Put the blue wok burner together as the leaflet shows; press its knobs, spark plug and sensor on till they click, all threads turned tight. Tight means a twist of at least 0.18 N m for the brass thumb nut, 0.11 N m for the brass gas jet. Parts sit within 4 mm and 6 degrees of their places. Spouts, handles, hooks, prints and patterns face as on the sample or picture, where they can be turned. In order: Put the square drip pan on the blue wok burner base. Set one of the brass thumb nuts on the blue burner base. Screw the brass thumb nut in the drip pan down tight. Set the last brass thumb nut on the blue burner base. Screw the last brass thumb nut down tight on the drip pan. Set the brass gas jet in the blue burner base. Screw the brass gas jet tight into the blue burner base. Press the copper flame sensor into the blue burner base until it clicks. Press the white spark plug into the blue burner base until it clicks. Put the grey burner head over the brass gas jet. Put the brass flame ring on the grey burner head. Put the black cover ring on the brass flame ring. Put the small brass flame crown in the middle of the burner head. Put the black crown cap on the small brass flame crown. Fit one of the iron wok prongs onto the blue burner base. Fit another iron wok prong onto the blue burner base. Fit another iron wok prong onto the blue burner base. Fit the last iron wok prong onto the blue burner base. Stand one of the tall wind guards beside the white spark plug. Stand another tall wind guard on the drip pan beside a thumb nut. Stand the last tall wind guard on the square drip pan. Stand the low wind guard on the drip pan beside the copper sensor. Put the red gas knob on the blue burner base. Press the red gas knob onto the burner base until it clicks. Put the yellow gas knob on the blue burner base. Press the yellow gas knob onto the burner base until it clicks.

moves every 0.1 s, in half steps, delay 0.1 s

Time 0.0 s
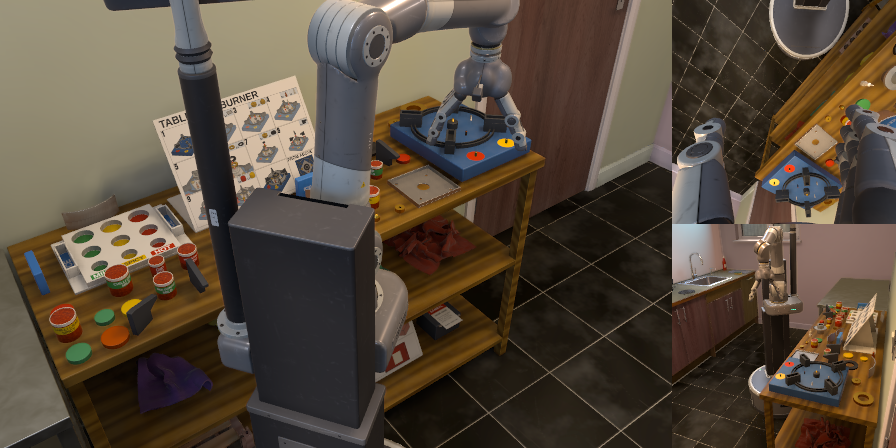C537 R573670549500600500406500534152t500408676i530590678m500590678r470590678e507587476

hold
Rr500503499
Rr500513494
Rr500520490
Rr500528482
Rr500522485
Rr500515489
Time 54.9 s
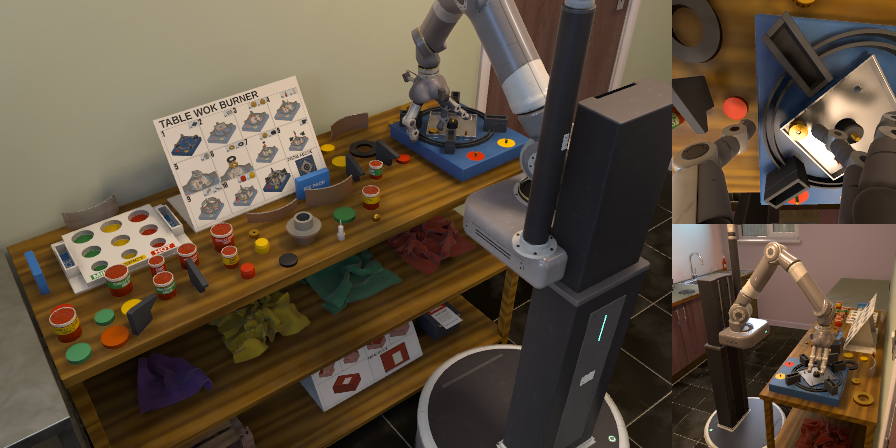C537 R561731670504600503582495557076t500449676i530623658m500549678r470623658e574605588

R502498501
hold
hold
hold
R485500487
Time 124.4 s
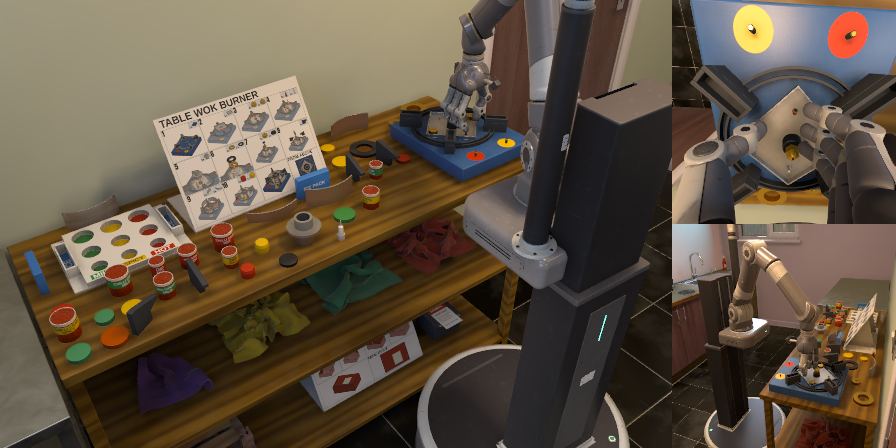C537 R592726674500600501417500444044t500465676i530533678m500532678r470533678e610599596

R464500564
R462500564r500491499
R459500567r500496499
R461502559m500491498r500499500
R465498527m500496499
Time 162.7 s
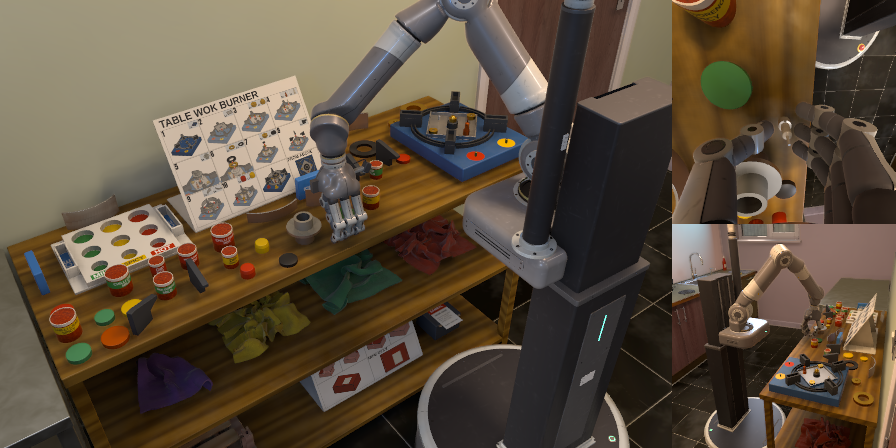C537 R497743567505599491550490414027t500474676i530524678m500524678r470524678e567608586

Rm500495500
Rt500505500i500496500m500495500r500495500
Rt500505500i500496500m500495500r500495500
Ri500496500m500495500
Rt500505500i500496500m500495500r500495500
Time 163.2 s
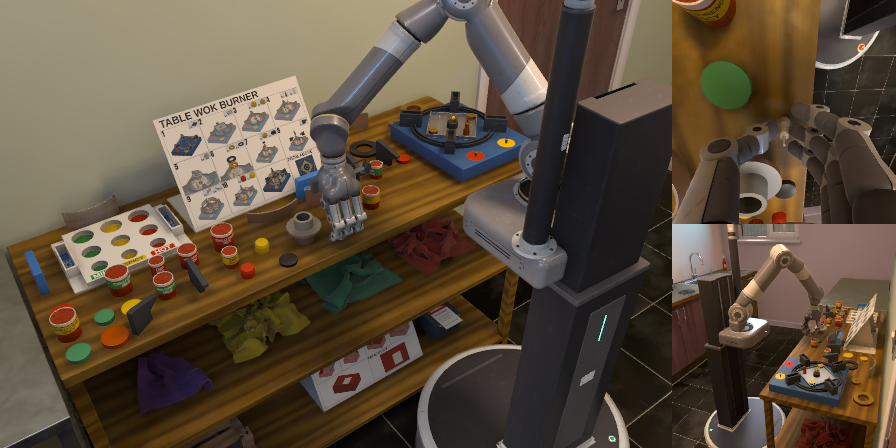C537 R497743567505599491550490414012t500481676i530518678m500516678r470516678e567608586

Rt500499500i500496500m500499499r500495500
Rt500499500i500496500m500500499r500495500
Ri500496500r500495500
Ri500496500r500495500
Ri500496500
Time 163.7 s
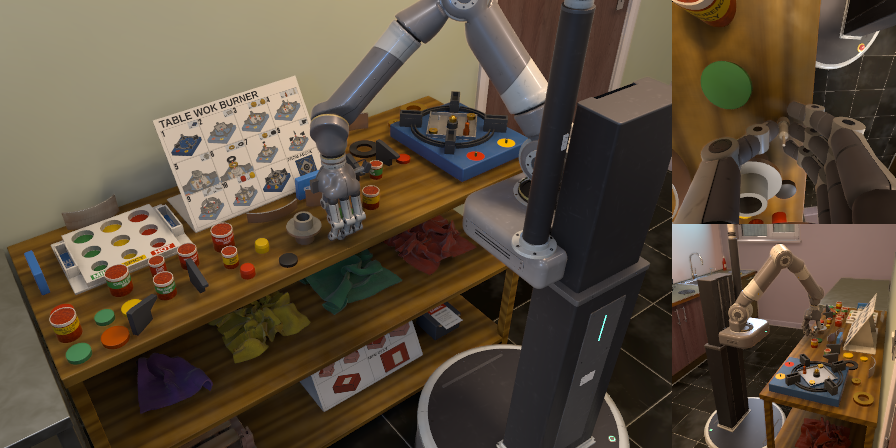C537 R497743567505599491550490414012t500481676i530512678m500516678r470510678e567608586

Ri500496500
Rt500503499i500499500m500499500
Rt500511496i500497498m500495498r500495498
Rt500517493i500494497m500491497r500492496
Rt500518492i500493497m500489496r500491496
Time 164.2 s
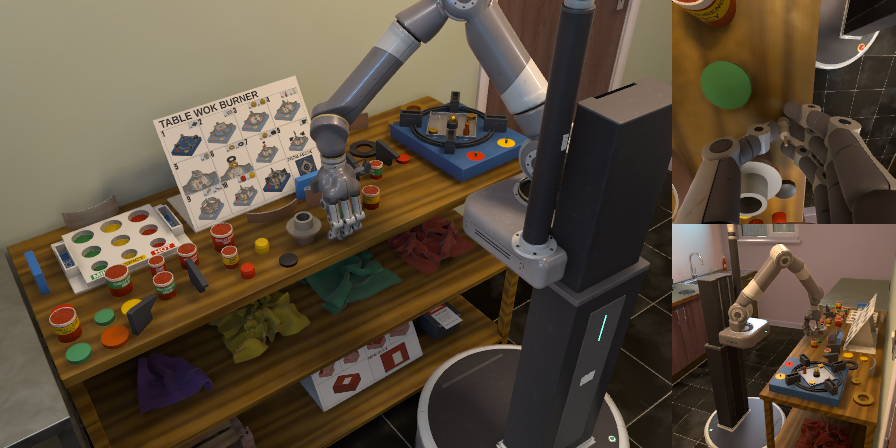C537 R497743567505599491550490414009t500484675i530508677m500516678r470505677e567608586

Rm500487495
Rt500512495i500496499m500484495
Rm500483494
Rr500499500
R500488500t500512495m500482493r500499500e505494491
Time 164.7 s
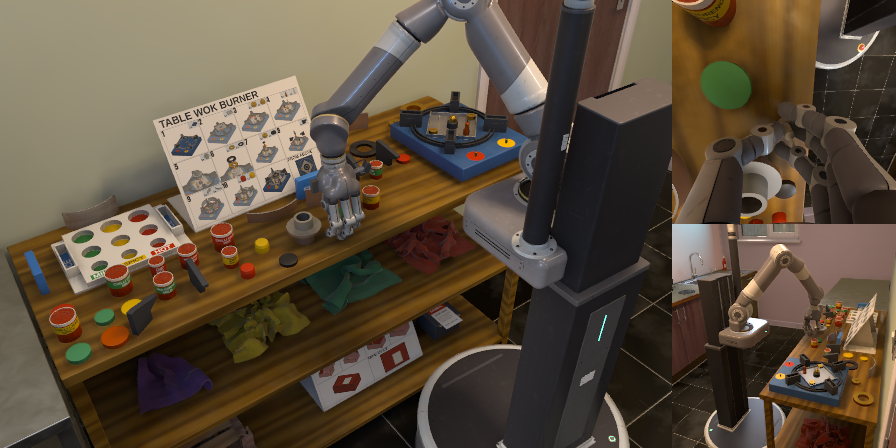C537 R497743567505599491550490414007t500488674i530501674m500518679r470498674e567608586

R500466500e517484486
R500442500e530476484
R501422502e537470482
R509418513501504498500e546466481
R520424531501512498500
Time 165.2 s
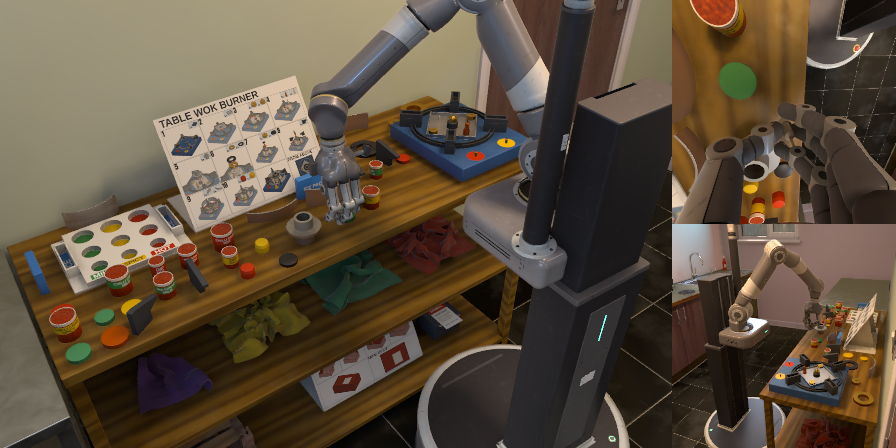C537 R497728567505600491550490414007t500488674i530500674m500518679r470497674e573603582

R533440556500518500500
R546462577500524500500
R552482589501530498500
R553494594501532498500i500499500m500481493r500499500
R555498594502532499500
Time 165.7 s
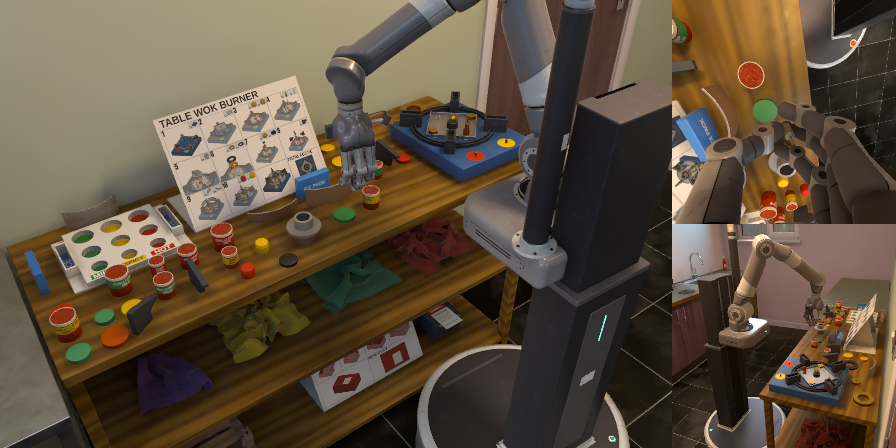C537 R509717585503600491530490405007t500488674i530500674m500518679r470497674e588595578

R557498595502532499500
R557496593502530501500
R555496594502530501500
R555496594502532499500
R555498594501532498500t500511496m500480493
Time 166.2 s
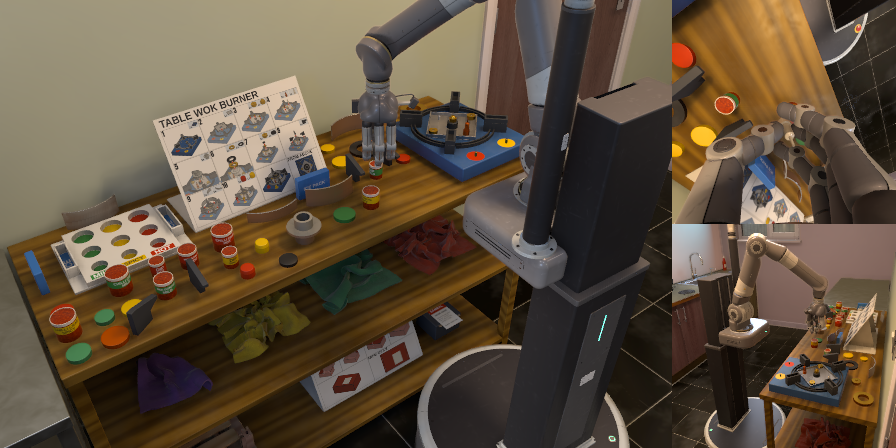C537 R524716611500600492500492400007t500488674i530499674m500518679r470496674e597593578

R555498594500530500500
R555498594502532501500
R557498595502532501500
R555496594500530500500t500513495i500499500m500480492r500499500
R555496594500530500500
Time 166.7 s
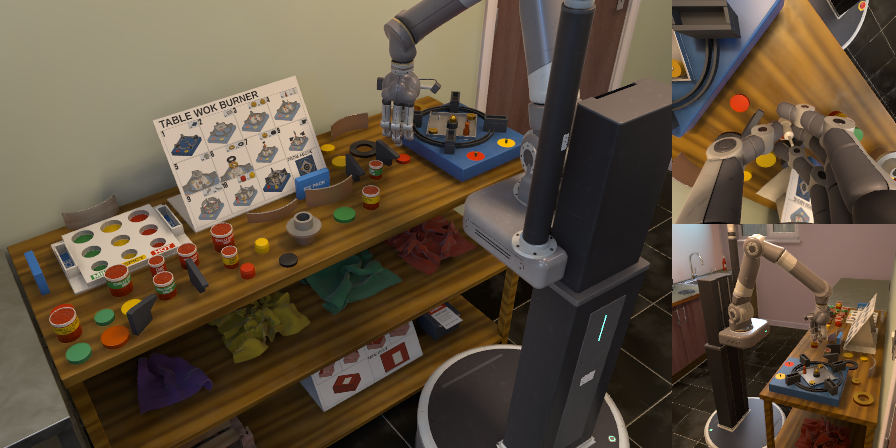C537 R540715637497600492470492405007t500487675i530499674m500518679r470496674e602594583

R555498594500532500500
R555496592500532500500
R555498594500532500500t500513494i500499499m500478491
R555498594502532501500
R555498594500532500500
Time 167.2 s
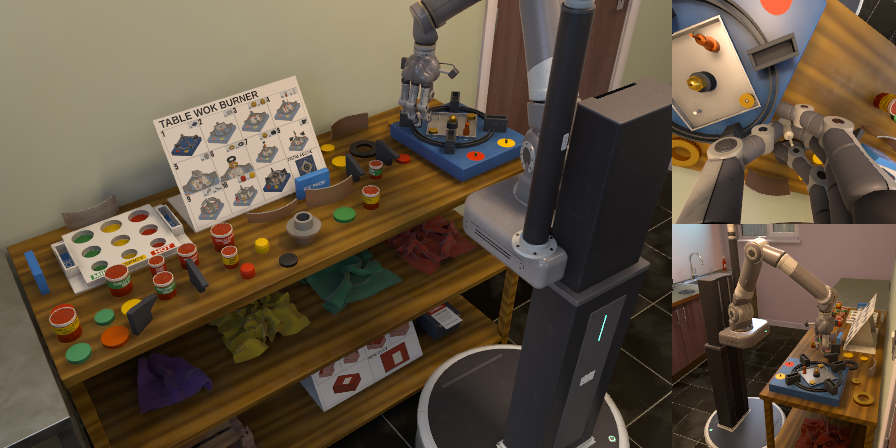C537 R556715663494600492443490418007t500488675i530498674m500518679r470495674e605597593

R555496592500530500500
R554500592500530500500
R550508584500528500500
R546520577500526500500
R534530559500520500500
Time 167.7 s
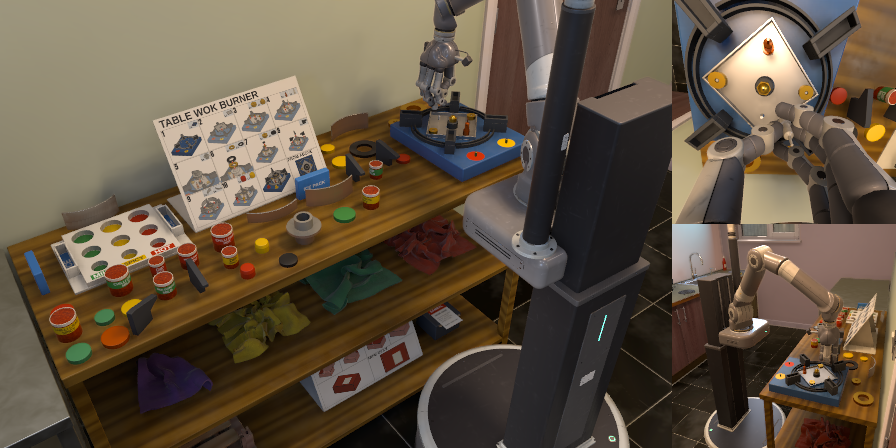C537 R571715687492599493423490438007t500488675i530498673m500518679r470495674e608605606

R519538533502512501500
R507532512502504501500
hold
R501502498
hold
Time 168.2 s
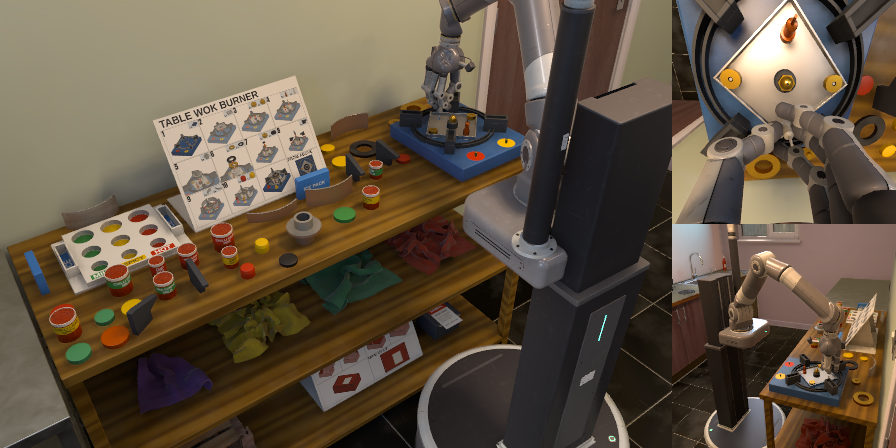C537 R575722694491599494418489444007t500488675i530498673m500518679r470495674e609611614

hold
R499502502499500502500
R501506502499500504500
R504508501496500505500
R502508501496500505500
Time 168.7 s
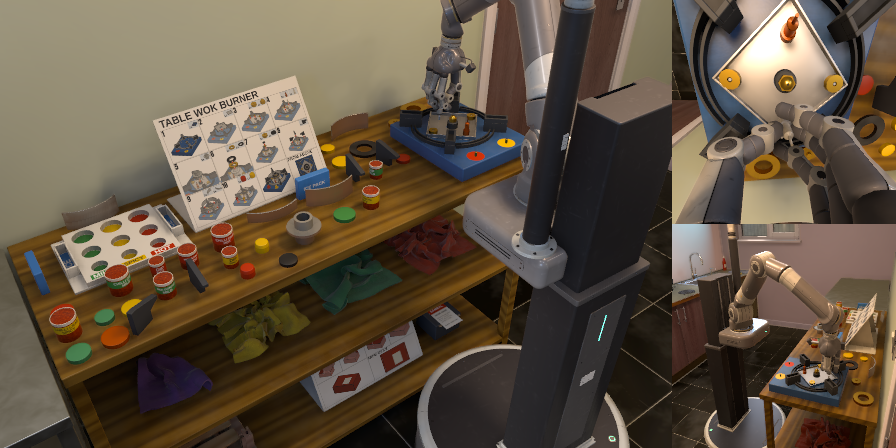C537 R575723694489599493418487444007t500488675i530498673m500518679r470495674e609611614

R499508502
R500510500
R501510498
R500510500t500512495m500477490r500499500
R500508500
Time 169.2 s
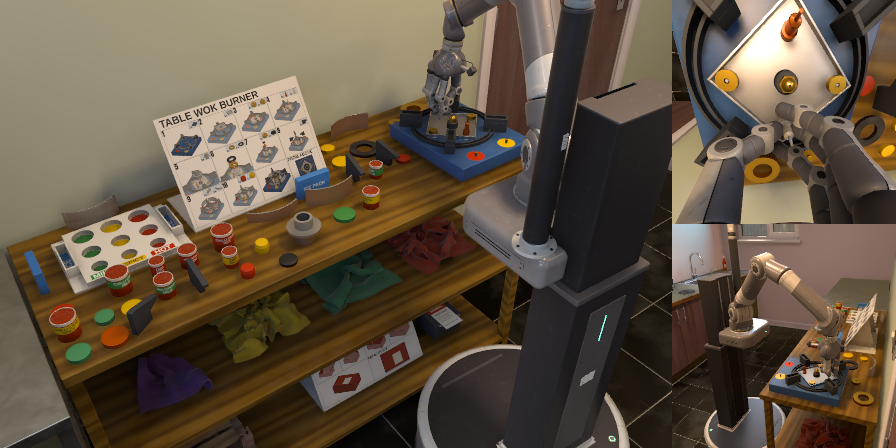C537 R575726694488599492418485444007t500488675i530498673m500518679r470495674e610612616

R500508500
R501508498
hold
hold
R500512500
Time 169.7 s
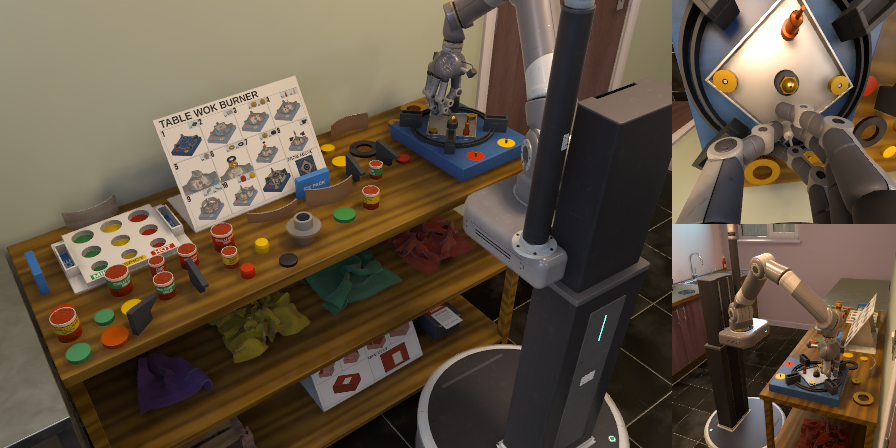C537 R575727694487599492418485444006t500488675i530498673m500517679r470494674e610613616

R500518500
R500522500
R500522500
R501528498
R499532498t500516492m500484495
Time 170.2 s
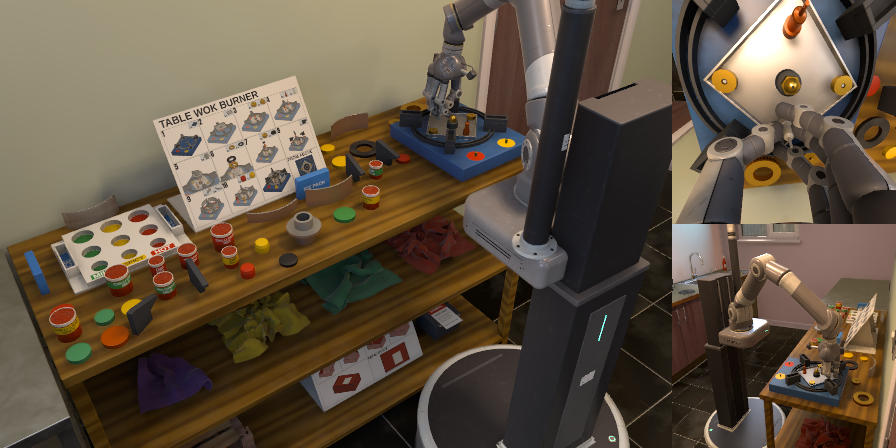C537 R575728694487599493418485444006t500488675i530498673m500518678r470494674e610613617

R499530498
hold
hold
R497514497
R497506497
R497500497
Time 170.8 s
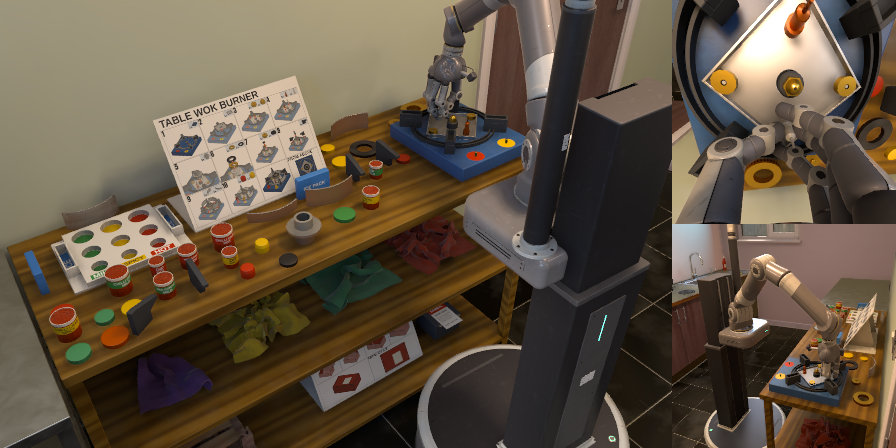C537 R575730694487599493418485444006t500490673i530498673m500520679r470494674e611614617

R497494497
R497494497
R499494498
hold
hold
Rt500508497m500491498
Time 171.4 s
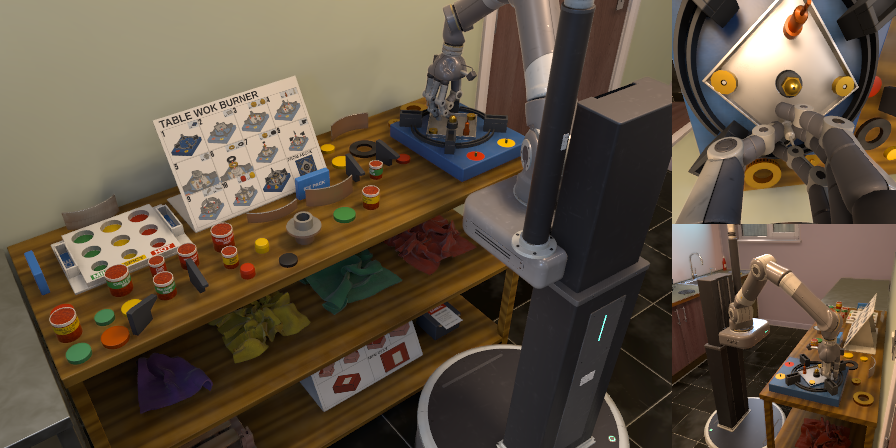C537 R575729694488599492418485444007t500489674i530498673m500519680r470494674e611613617

R499494498t500499500m500499500
Rt500499500i500502500m500501500r500502500
Rt500498499i500503500m500503499r500503500
Rt500497499i500505500m500504499r500505500
R500496500t500492500i500514502m500507499r500515502
R500484500t500488500i500518503m500505499r500521503
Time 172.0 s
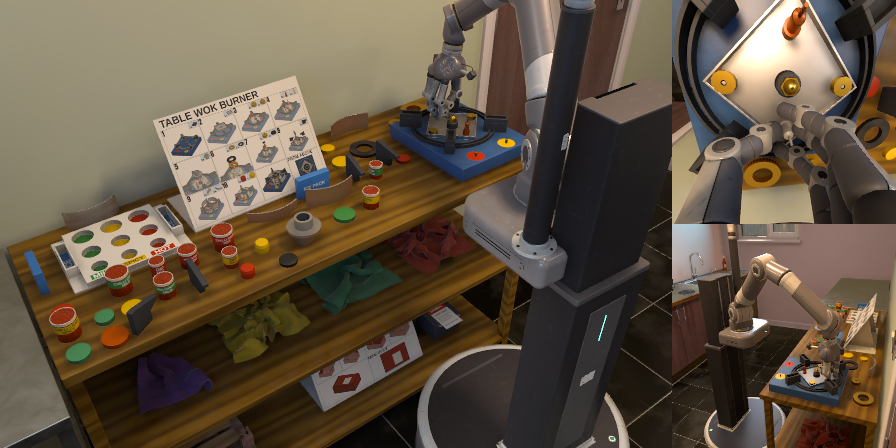C537 R575729694488599492418485444013t500485675i530500673m500522679r470497674e610613617

R499470502t500491501i500517504m500500499r500520504
R500466500t500496501i500511503m500497500r500514503
R500470500i500506502m500496500
R500482500
Rr500502500
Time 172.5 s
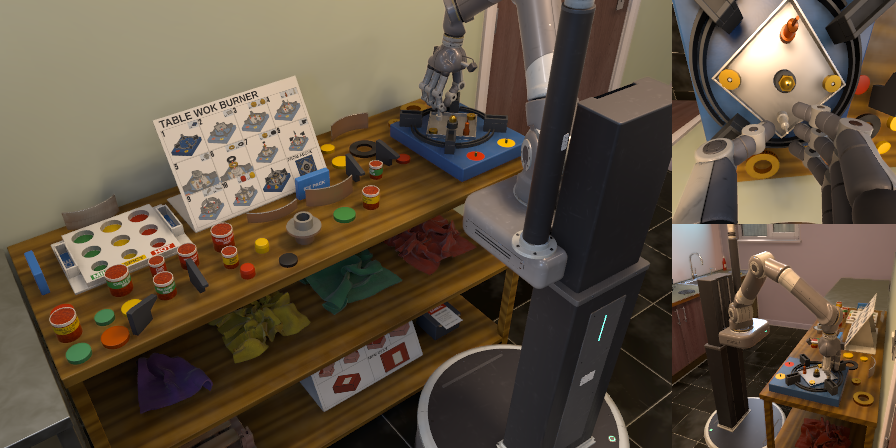C537 R575722694488599492419485444024t500476675i530520678m500523679r470520678e611611614

hold
Ri500501500
R500496500t500496500i500505500m500504499r500505500
R499478498t500487500i500513500m500512499r500513500
R494460492t500480500i500520500m500519500r500520500
R478450470r500516500
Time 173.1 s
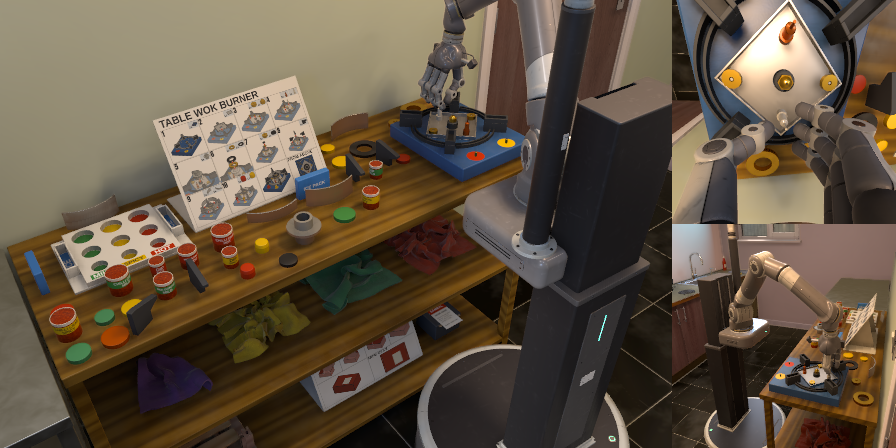C537 R575719694488599492418485444029t500473676i530525678m500525678r470525678e611610613

R459452448
R445472427501500498500
R439492419501502498500
R437504418
R435506417499500498500
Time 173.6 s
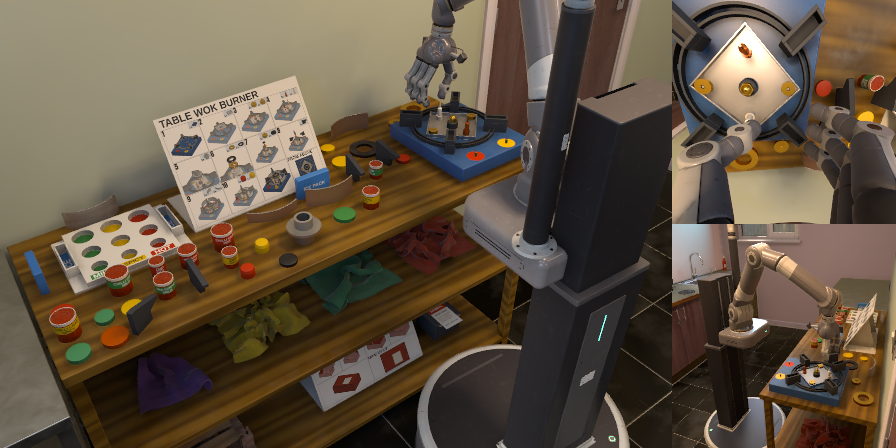C537 R563710679488599493418486445061t500456676i530541678m500541678r470541678e608601601

R436506416499500498500
R436508414501502498500
R436508416
R436506416501500498500
R436508416501502498500
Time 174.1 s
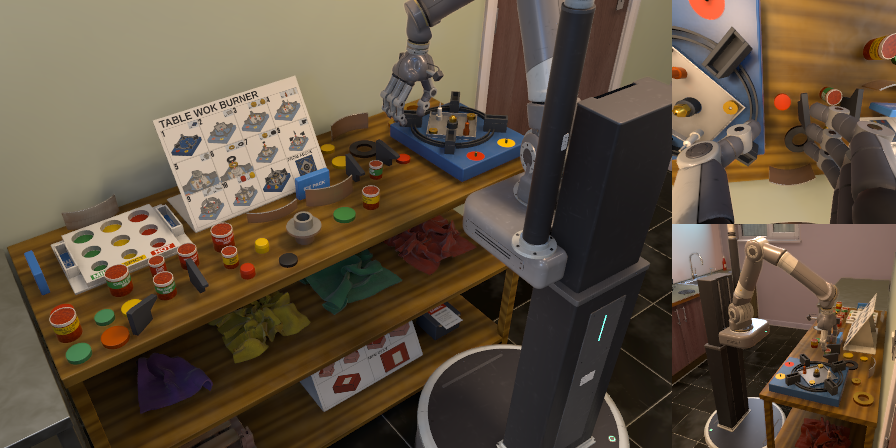C537 R545712656490599494417488446061t500456676i530542678m500541678r470541678e602596590

R436508416
R438508416
R438506416501500498500
R436508416
R436508416501502498500
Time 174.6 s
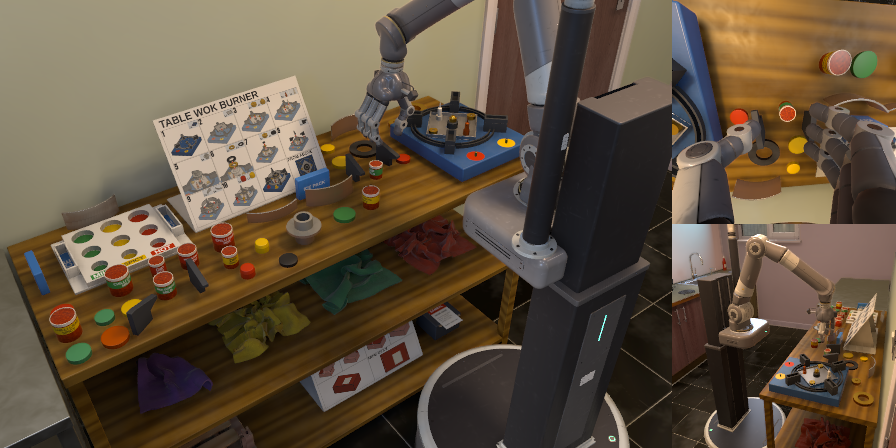C537 R527714633492600495416490446061t500456676i530542678m500541678r470541678e597594582

R436508416
R436506416
R436508416500502500500
R436508416
R436508416501500498500
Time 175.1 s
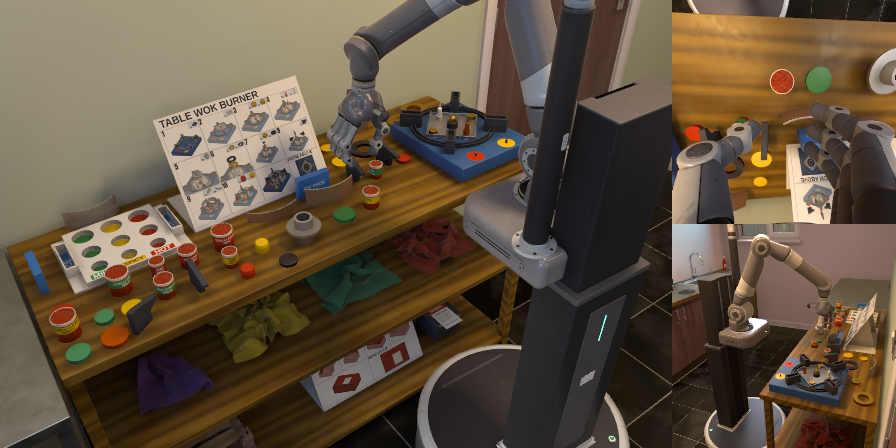C537 R509716610493600496415492448061t500456676i530542678m500541678r470541678e590595578

R438506416
R438508416500502500500
R438508416502502501500
R435508417
R437508418500500500500
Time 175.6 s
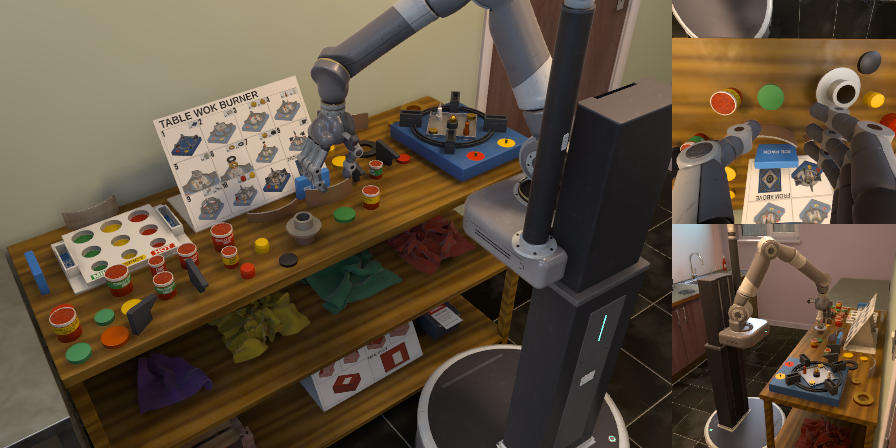C537 R491719587495600497414494449061t500456676i530542678m500541678r470541678e578598576

R442510424501502498500
R448512432
R463520449
R478524470
R491514489
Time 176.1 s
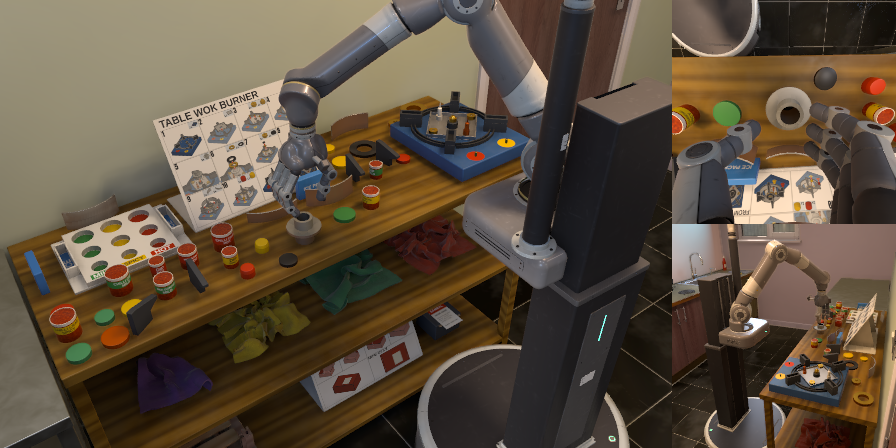C537 R476722568496600498414496450061t500456676i530542678m500541678r470541678e565604572

hold
hold
R502500501
R500502500
R501512502
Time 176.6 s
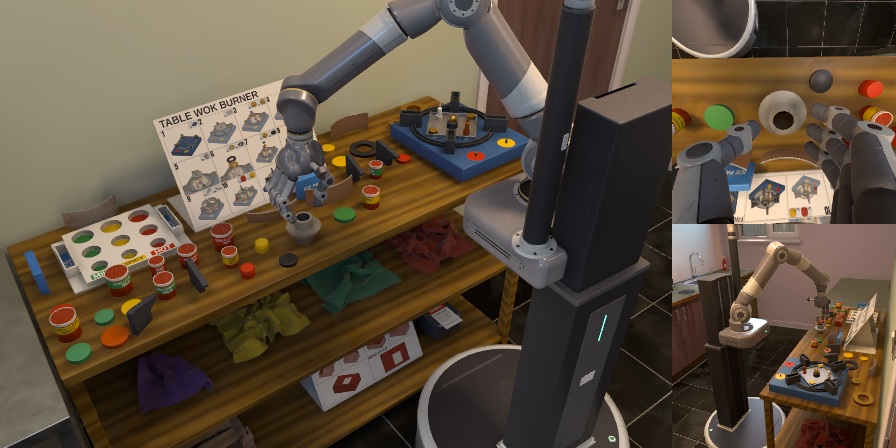C537 R475724566496600497414495450061t500456676i530542678m500541678r470541678e563605572

R503522505501500498500
R501534502
R500538500
R500532500
R502522501
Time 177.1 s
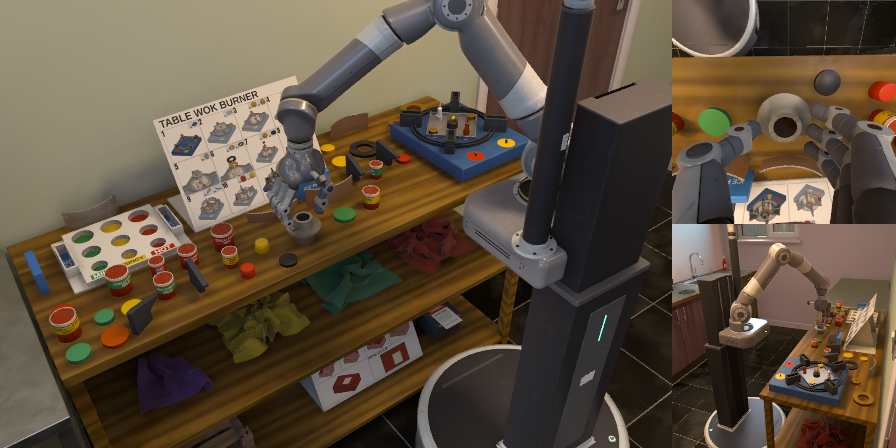C537 R475731567497600498414496450061t500456676i530542678m500541678r470541678e560608573

R502510501
R500502500
hold
hold
Rt500508500i500492500m500491500r500492500
Rt500512500i500488500m500488500r500488500
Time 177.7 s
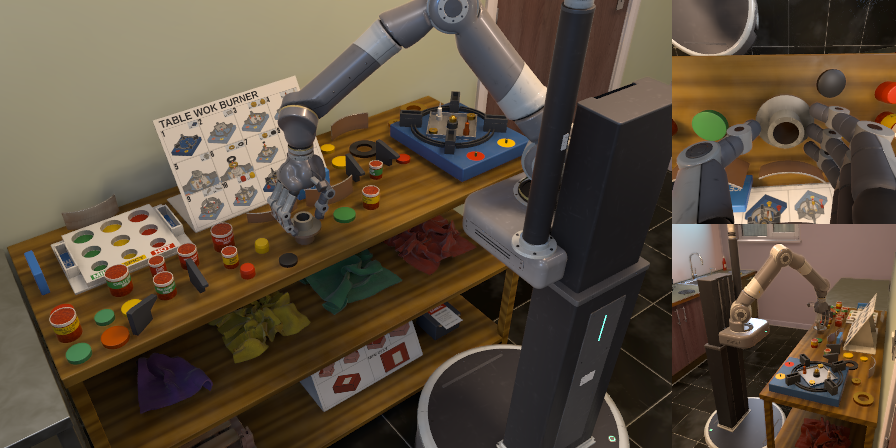C537 R475734567497600498414496450061t500456676i530542678m500541678r470541678e559609573

Rt500512500i500488500m500488500r500488500
Rt500511500i500489500m500499500r500490500
Rt500501499i500502500m500499499r500501500
Rt500505498i500501499m500496498r500501499
Rt500509496i500500498m500491497r500499498
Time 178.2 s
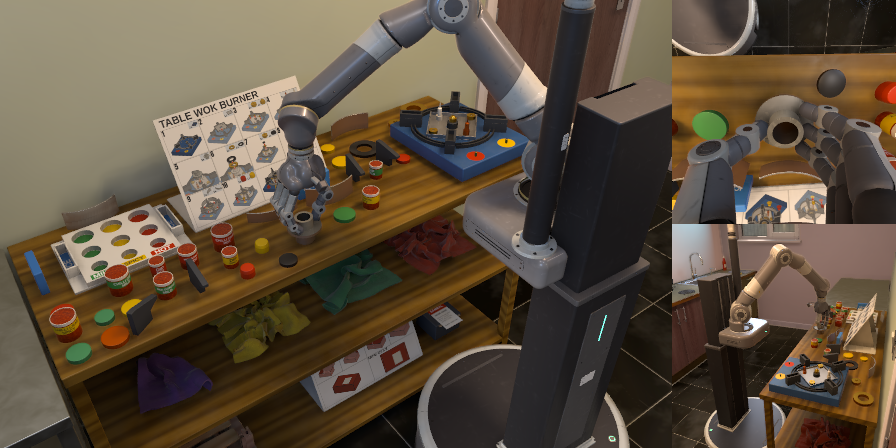C537 R475734567497600498414496450043t500467676i530530678m500533678r470529678e559609573

hold
Rt500512497i500494499m500488498r500494499
hold
hold
Ri500497500m500485497r500497500
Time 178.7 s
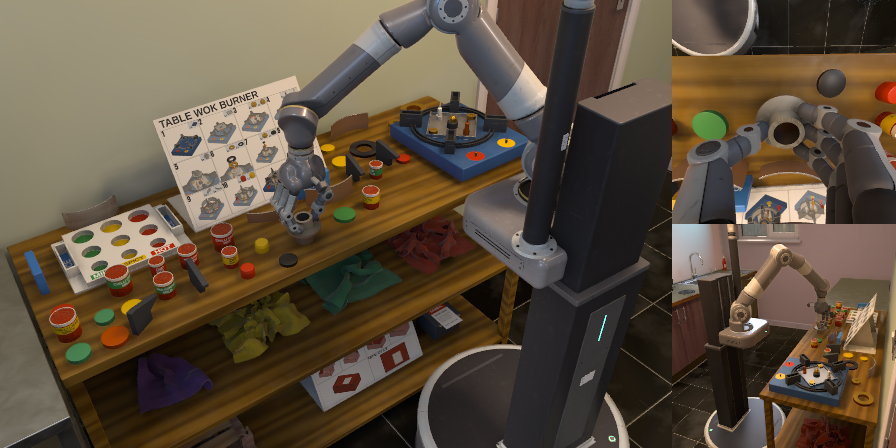C537 R475734567497600498414496450040t500470675i530525676m500533678r470525676e559609573

Rt500511498
R502488501i500498500m500484497r500498500
R503468503
R514448515
R531438535t500512497i500498500m500482496r500498500
R548444554500502500500
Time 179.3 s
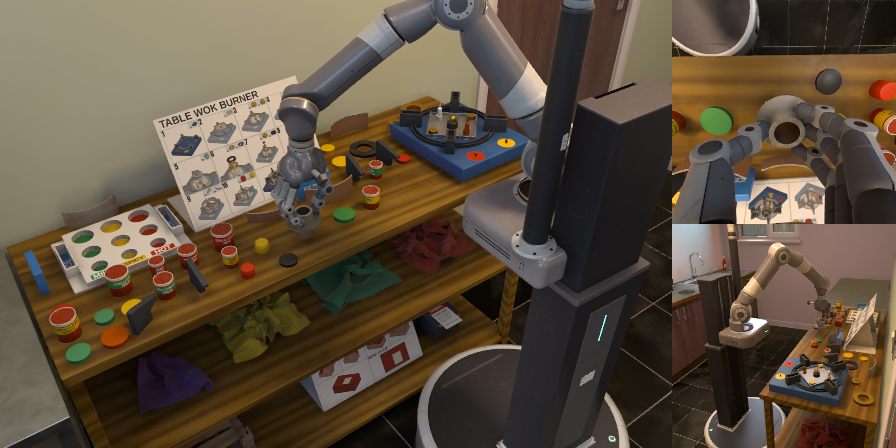C537 R476728568497600498414496450040t500470675i530523676m500534679r470522676e562606573

R561458567
R568474573500502500500
R570480578t500512496i500499500m500481495r500499500
R570484578501502498500
R570484578
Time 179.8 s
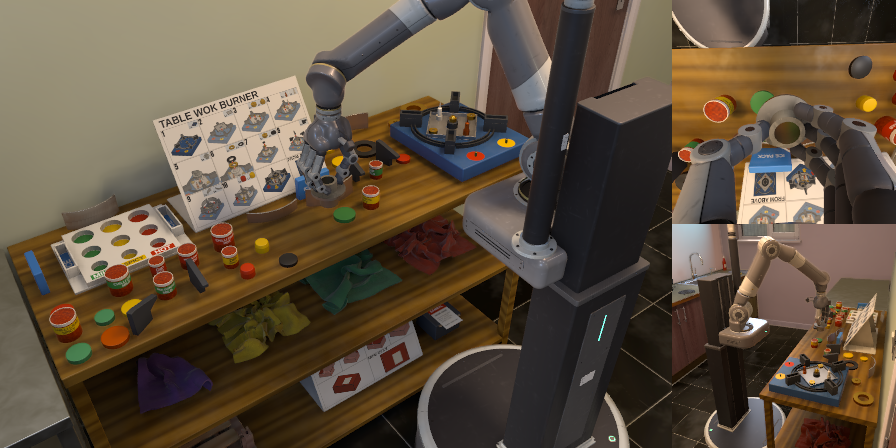C537 R493718586495600498413495451040t500471676i530521676m500534679r470520676e579597574

R570484578501502498500
R570484578
R572484579500502500500
R570484578500504500500
R570484578
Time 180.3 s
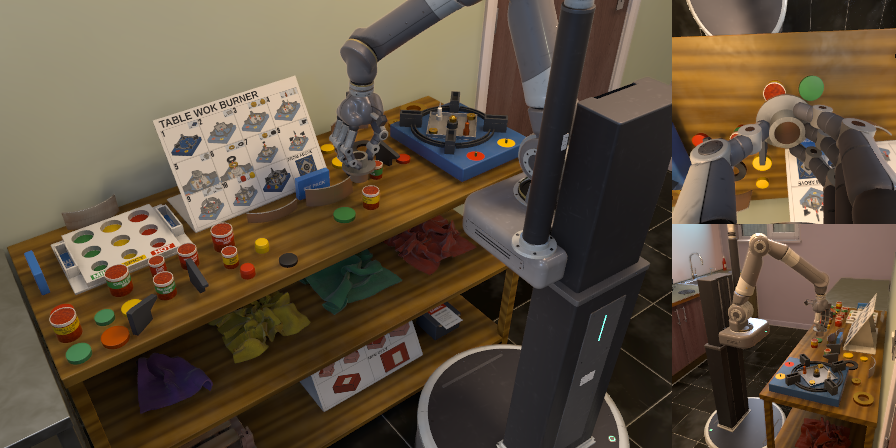C537 R513714607495600498412495452040t500471675i530520676m500534679r470520676e592593573

R570484578501502498500
R570484578501502498500
R571482576
R570484578501502498500
R570484578
